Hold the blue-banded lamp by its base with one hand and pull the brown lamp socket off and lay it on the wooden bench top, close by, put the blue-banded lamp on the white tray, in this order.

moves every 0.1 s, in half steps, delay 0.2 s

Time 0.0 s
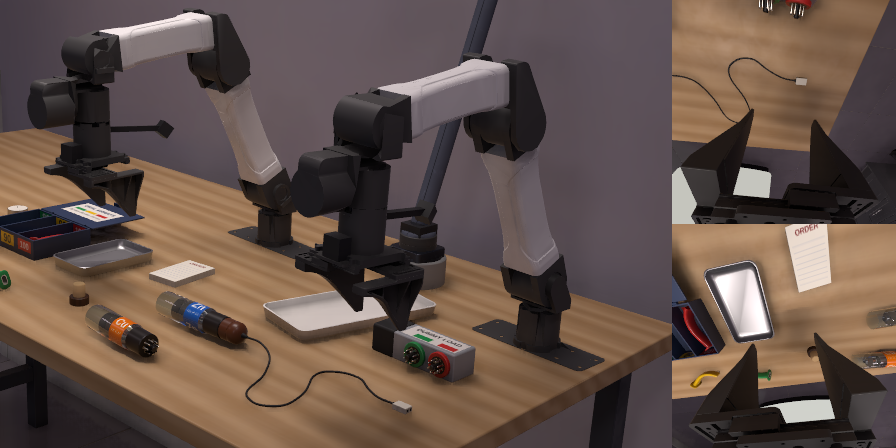C516 R420627685500600499568500427075 L522627577500600500569500427075

hold
R504502493498494499500 L498500503502496504500
R512504484496488500500 L492500509504492509497
R523508467490474501500 L481500519508484521500
R538510446483456501496 L470500529514474534500
R549512432477444500500 L464500536519468542500
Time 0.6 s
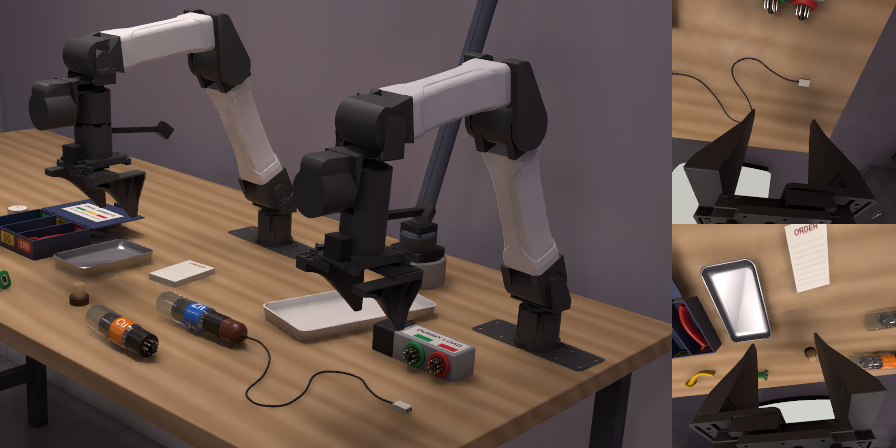C516 R422628682500600497573498432075 L521627579494600503572506431072

R556514424475438499500 L459498540520464548496
R559514424475434499500 L456498541522462549500
R560514422474434500495 L456496541521460550497
R561516420474434500500 L458496542521460550500
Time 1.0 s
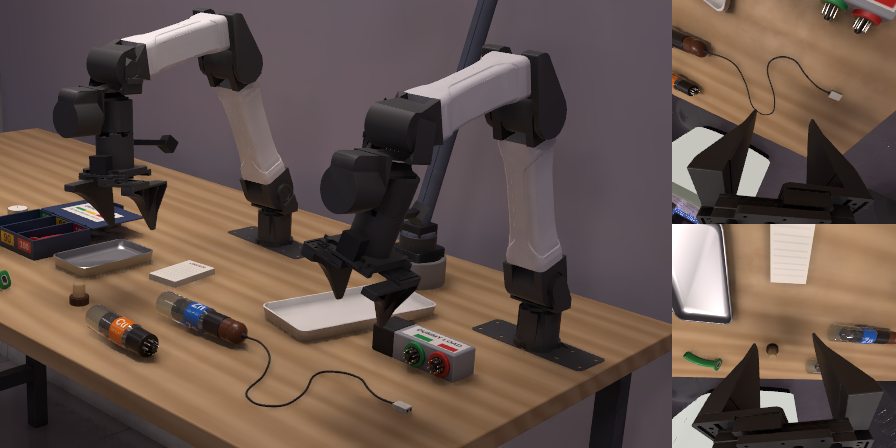C516 R431631669504598483593490465071 L514628586464593511579536451068

R561516420474434500500 L458496542521462550500
R561516420472434499500 L458496542523462550500
R563518421475432499496 L457496539523462550496
R563518421475434499500 L460494539523462550500
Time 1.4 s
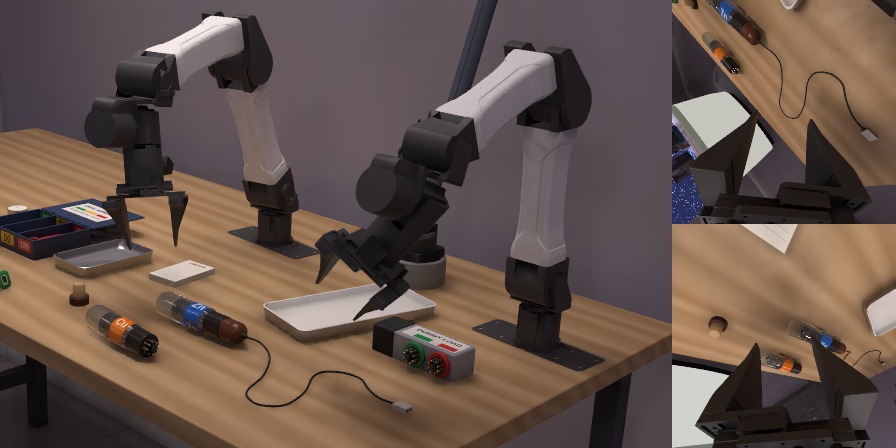C516 R442634654514594470599488509066 L506627594434575510572566477065

R563518421475434499500 L459494540522462551500
R562516423475436499500 L461494540522464549500
R560516426475436499500 L462494538520464548497
R550514439479448499500 L471492532516470538500
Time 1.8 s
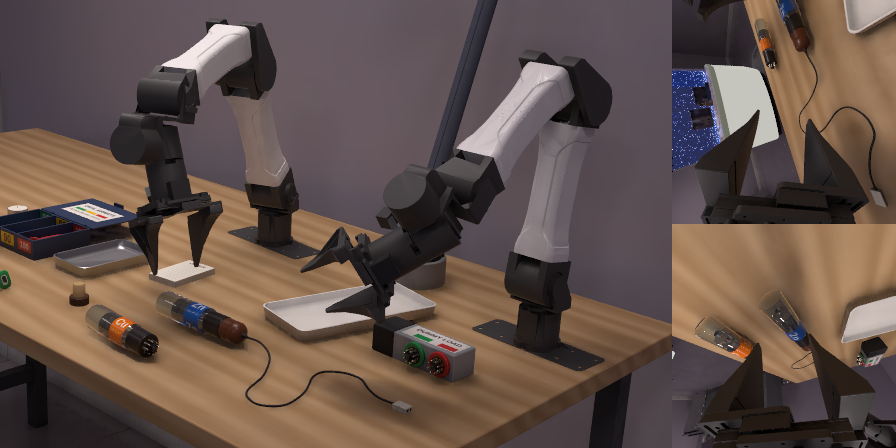C516 R455637638530588464583494555062 L497627602411546499546588507058

R537510455484462499497 L481492523513478529500
R524506473490476501497 L489494514507488519500
L494498506504494509500
hold
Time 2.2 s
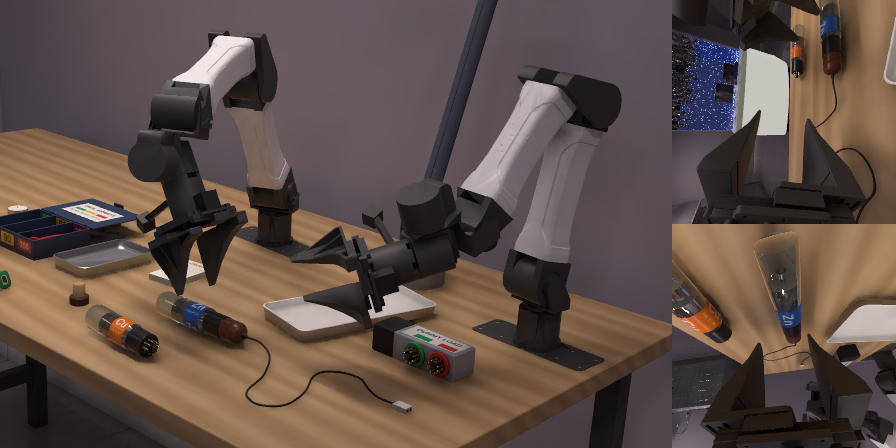C516 R461639630538585464569500572059 L494626606405531490529594519058

hold
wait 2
R506506499499502497500
R512512500498504496500
R521524501498508496500
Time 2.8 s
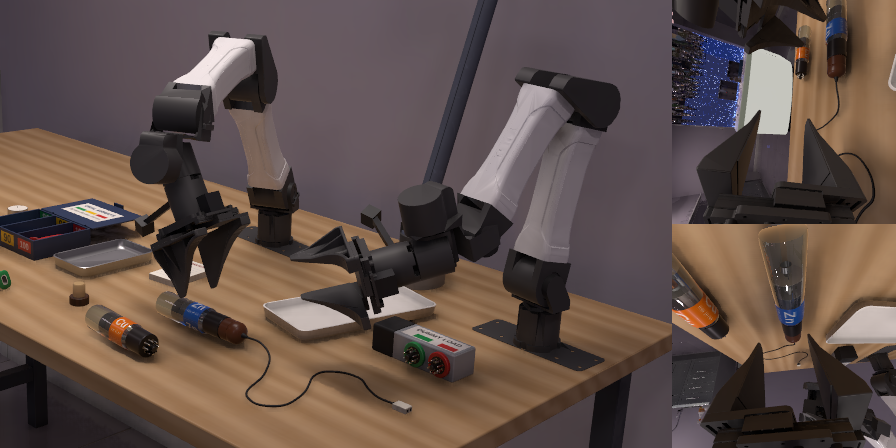C516 R461640630538585464569500572059 L494626606405531490528594519058

R528532501497508498500
R529540495497508498500
R525546490498506499489
R520540487
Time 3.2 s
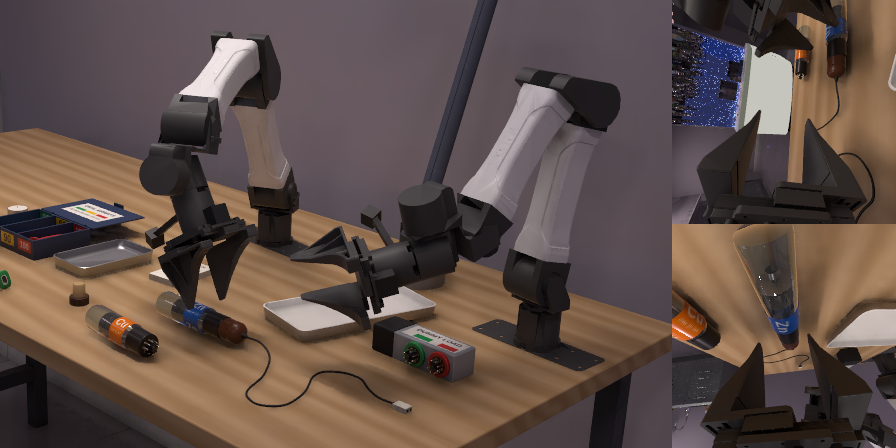C516 R466646630538584461572499569058 L494626606405531490528594519058

R515536488499502502497
R509528494
R505520496
hold
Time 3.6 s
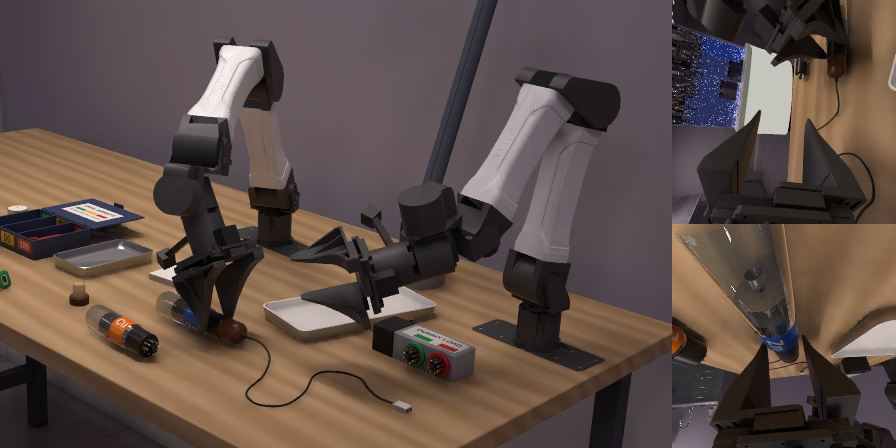C516 R469652628537584460573500568046 L494626606405531490528594519058

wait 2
R500504500500500500460
R500504500500500500460
R500504500500500500460
hold
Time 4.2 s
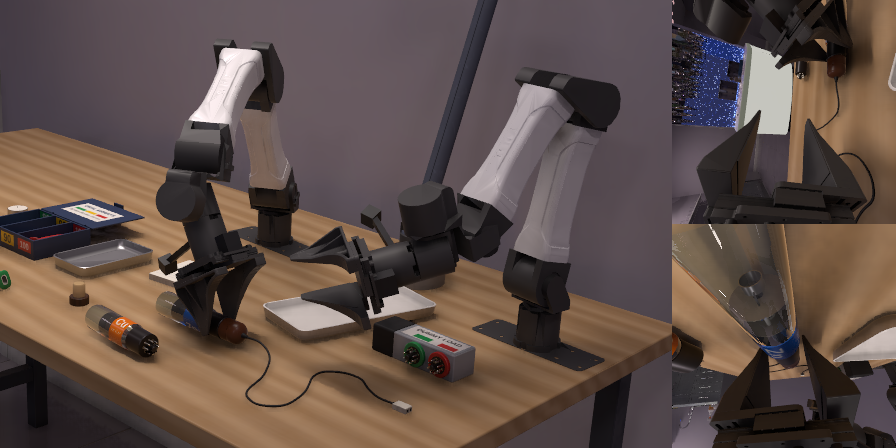C516 R469653628537584460573500568046 L494626606405531490528594519058

hold
hold
R499502497500500500465
hold
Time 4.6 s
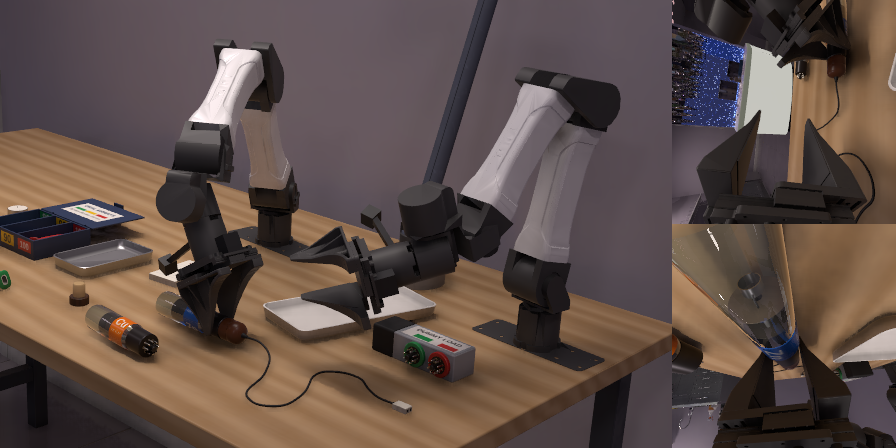C516 R469653628537584460573500568033 L494626606405531490528594519058

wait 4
R501492498 L495500509
R501480498500502500500 L490502520
R500460500500506500500 L481504538
R502438501500512500500 L475504552
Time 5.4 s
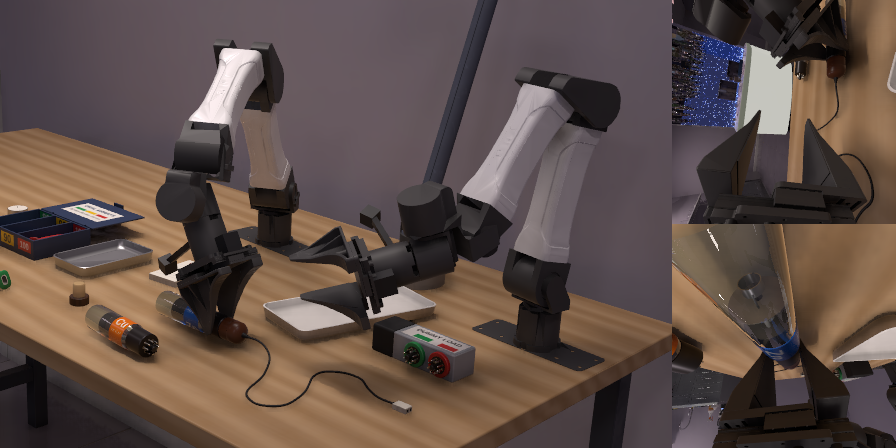C516 R469652628537584460573500568033 L493626608405531490529594520058

R503424502498520499500 L469504561
R505420503498528499500 L468504563
R504434505500526500500 L476504551
R504452505500520500500 L483502534
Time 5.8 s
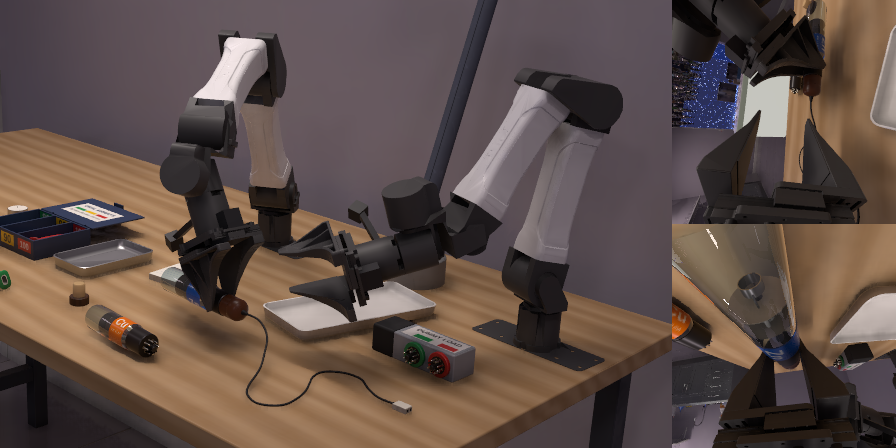C516 R470640628533584456580499560033 L488627619405531490529594519058

R503472502500512500500 L490500520
hold
hold
hold
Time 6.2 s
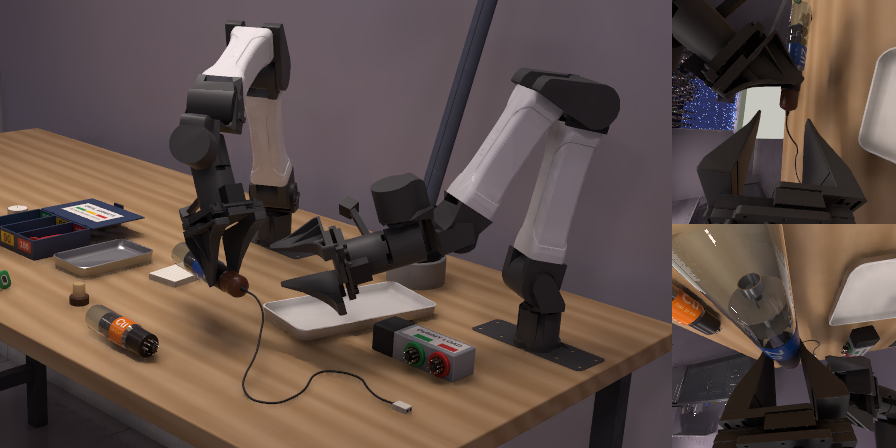C516 R470634629529584454585499552033 L486628624406531490529594519058

L492504497501498503500
L482510496501496503500
L468518494502492504500
L457522494502492504500
L449524495502492504500
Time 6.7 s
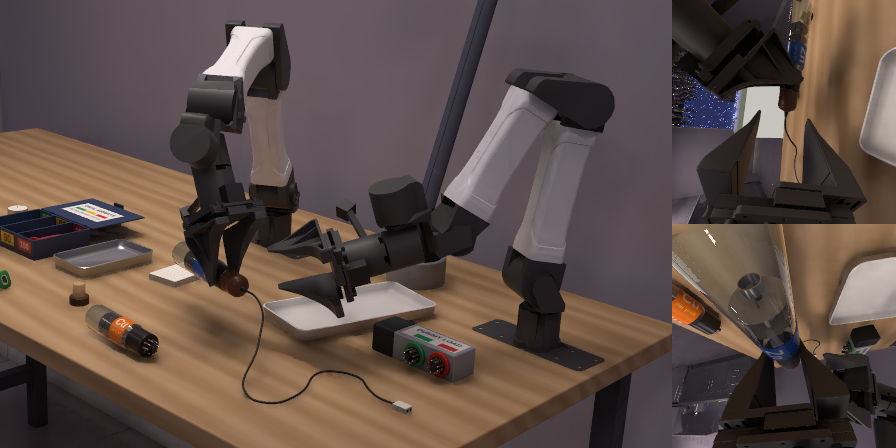C516 R470634629529584454585499552033 L483630623406531488528594521058

R498494499 L448522493502494504491
L452516494
L457512494502498501488
L467506496
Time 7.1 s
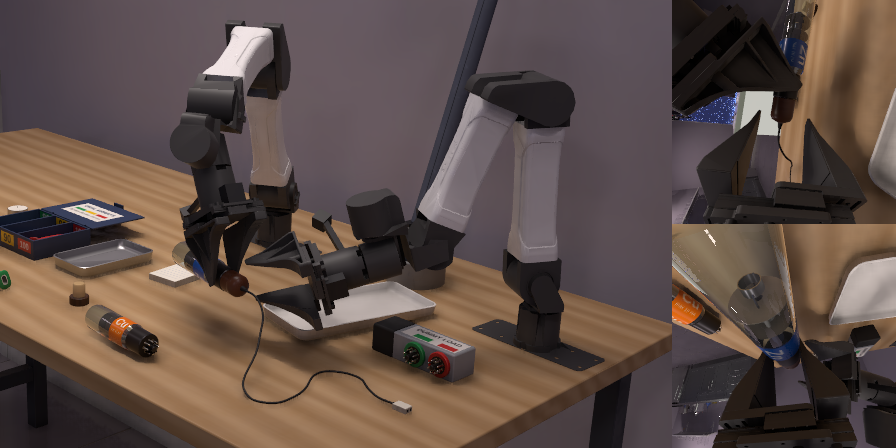C516 R470634629529584454586499552033 L474634623406529485526594523058

L479502496
L489502498
hold
hold
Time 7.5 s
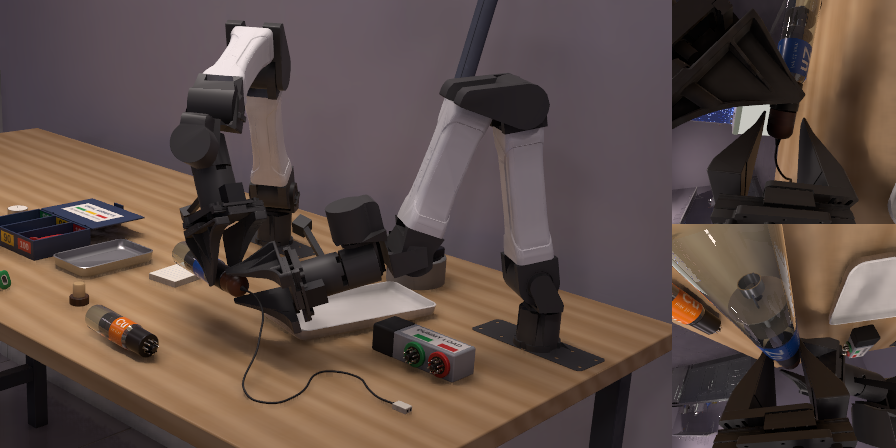C516 R470634629529584454586499552033 L470636622406530485526594523046

L498496499501500503460
L498496499501500503460
L500500500500500500464
L500504500
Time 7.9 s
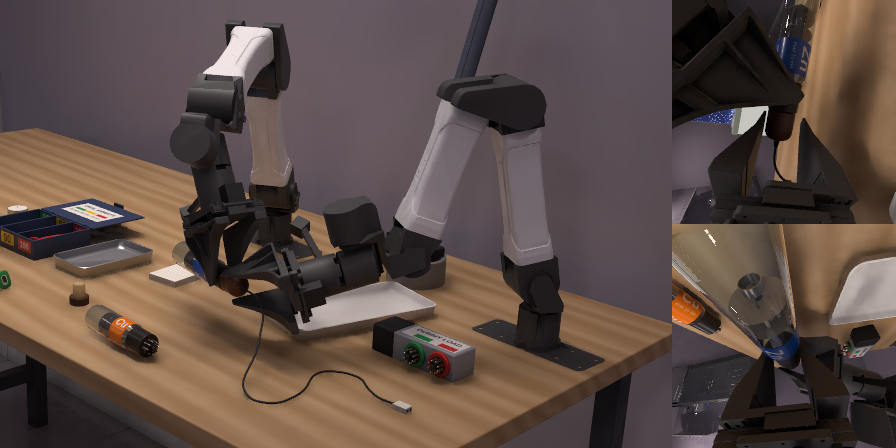C516 R470634629529584454586498552033 L470635622405528485524594523031

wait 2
R496498502501502503500 L500504496499498497500
R494502510505502503500 L502506489499494497500
R487506520510504504500 L504508482499490497500
R484512533516506505500 L507510474498488496500
R481516542522506506500 L508512465496482495500
R475520555525508509500 L508514456494478494500
R470522564530510512500 L511516448495474492500
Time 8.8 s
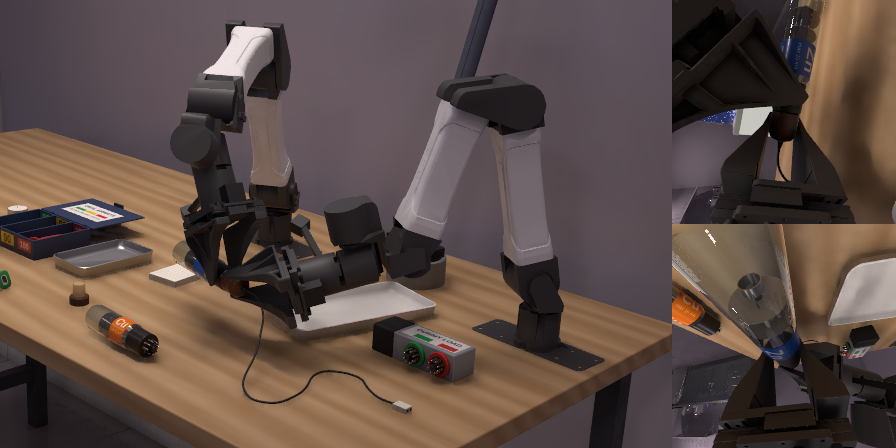C516 R469635630529585456586498551033 L470635621406529484524594524031

R465526575534512514500 L513518437494470491500
R460526588540512515500 L515520430494466491500
R454530601548514518500 L517524423492462490500
R450532615553516521500 L519526416491456488500
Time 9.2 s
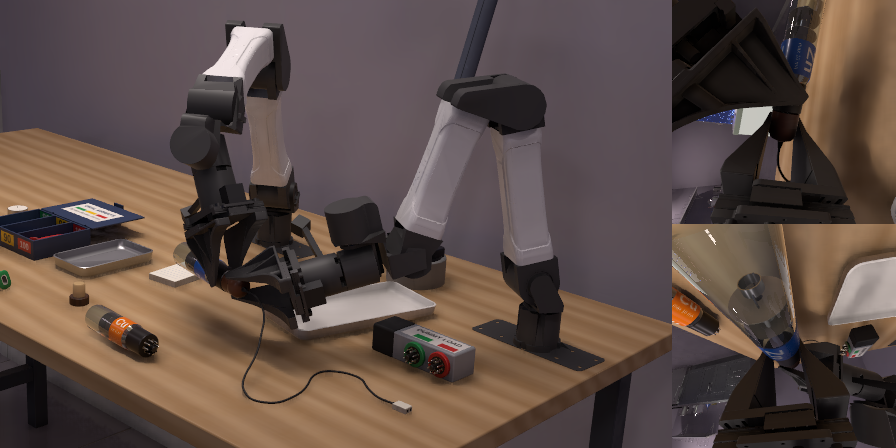C516 R469635630529585455586497551033 L470636620406529483525594524031

R444534628558516524500 L522528408492452486500
R443534634562516524500 L522530403491450485500
R442532636562516524500 L523526399490450486500
R471518597544508516500 L515514438493468493500
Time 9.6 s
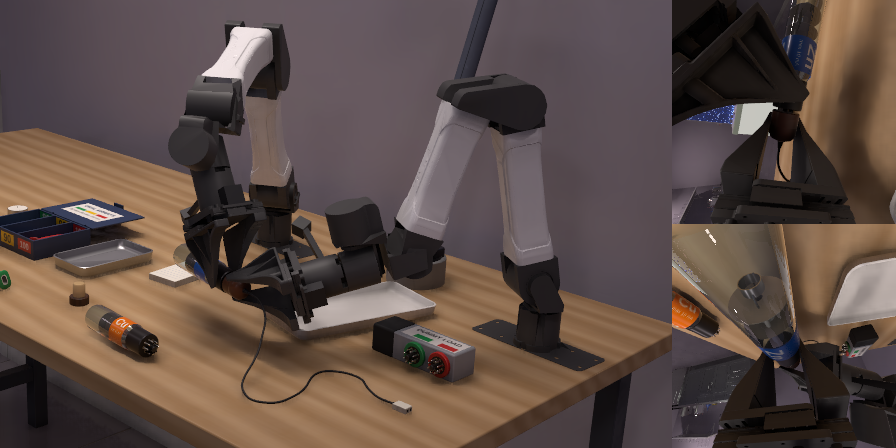C516 R465638636524590462588496547033 L472638615409532474526593525031

hold
hold
hold
R494496510498500499500 L503504499506498494500
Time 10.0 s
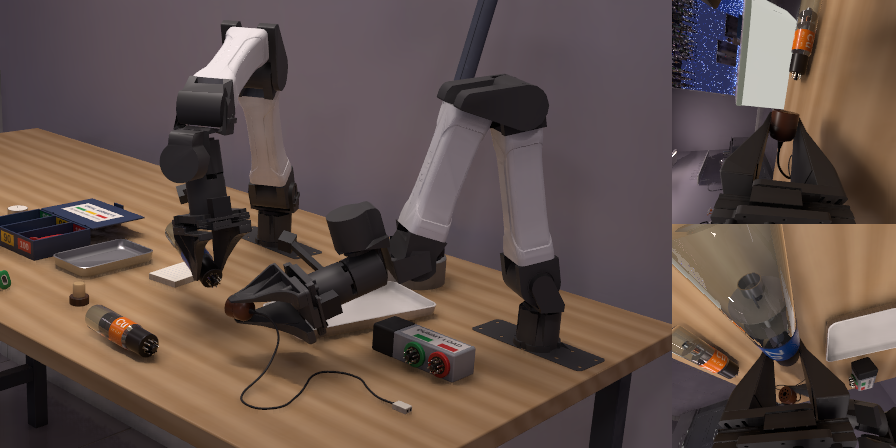C516 R462640647518596479590493543033 L473639607414533461525594525031

R487492513492498497500 L502508504514500485500
R478484517480494495500 L502510508526504474500
R469478521472492492500 L502510515535508463500
R463474522467490489500 L505512519543510456500
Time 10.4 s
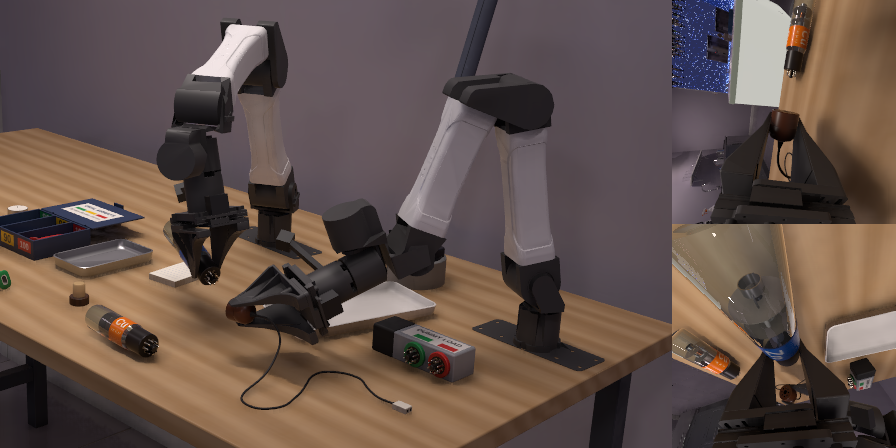C516 R459638650520594472589494545033 L473641608418547467537587534031

R465474523467490489500 L507514523546510453500
R471478517473492490500 L508514526548508452500
R481484512481494493500 L506512525547508454500
R490490505 L507512523548508452500
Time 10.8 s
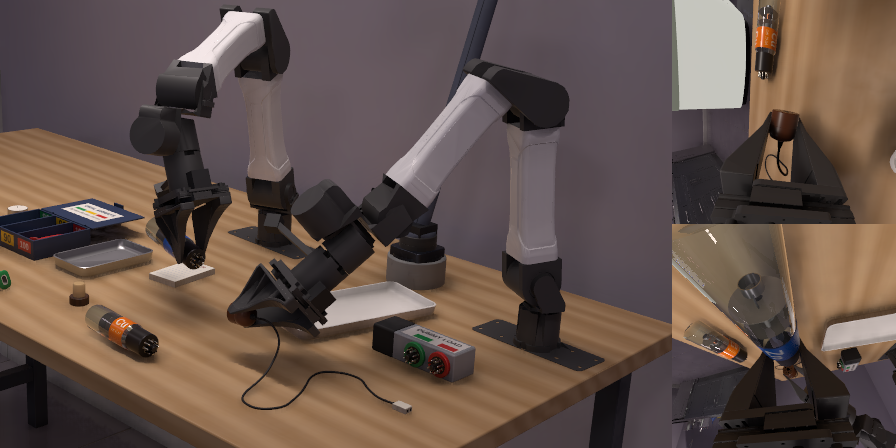C516 R453634654528586457586497550033 L475644612437577489563559551031

R496494500494498499500 L509512524547510451500
L509512524546510453500
L507514523543510456500
R501498498 L505522519535508465500
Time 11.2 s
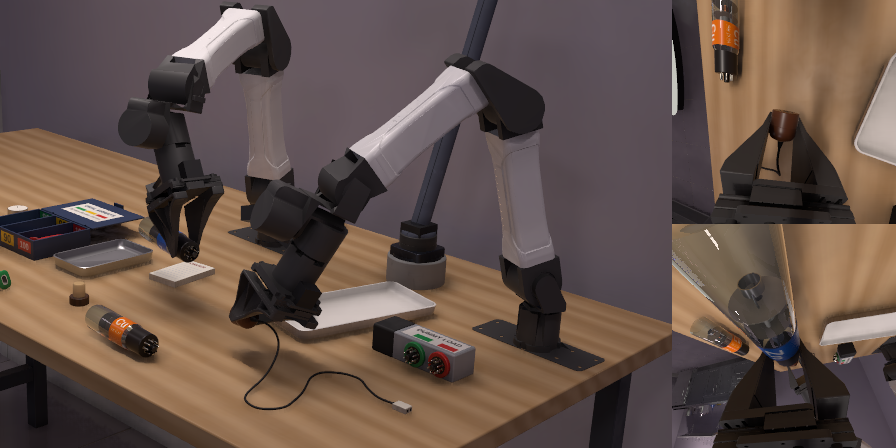C516 R452634655529585455586498551033 L476646616461591513577525558031

L503532514524504477500
L502536508513502487500
L501534506
L501526503
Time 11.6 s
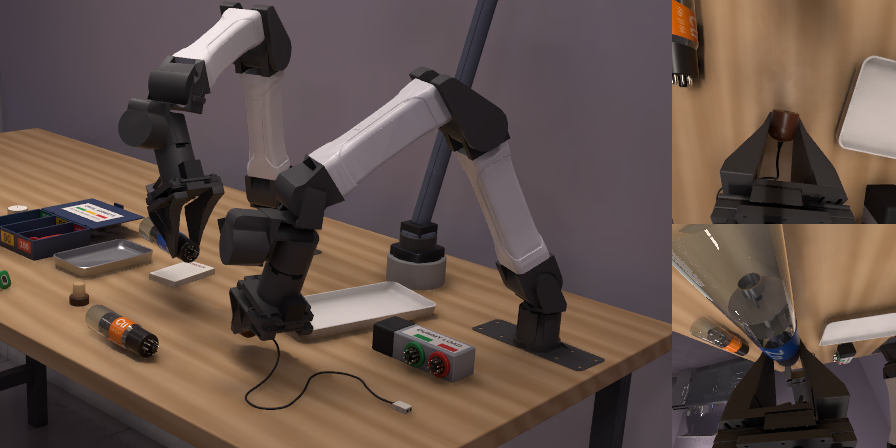C516 R452634655529585455586498551033 L477652619479593530582500558031

L499518502
hold
hold
hold
